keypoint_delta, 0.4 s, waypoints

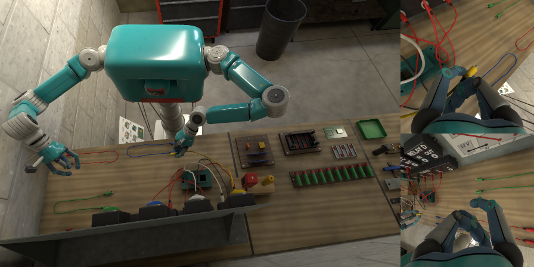R -464 753 197, 41 80 -43, -56 60 58, 0, tips 0 22 80, 15 0 123, 0 -7 98, -15 0 123. L -100 872 304, -48 74 -47, -80 -59 -12, 0, tips 0 -22 80, 11 0 123, 0 7 98, -12 0 123. Base. Camera 1860, 1 91 42, 100 -1 0

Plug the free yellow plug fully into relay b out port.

R500500500t500501505i500500500m500490489r500500500 L470492508543491455542491462t500499505i486500493m500509489r513500493 B500500500
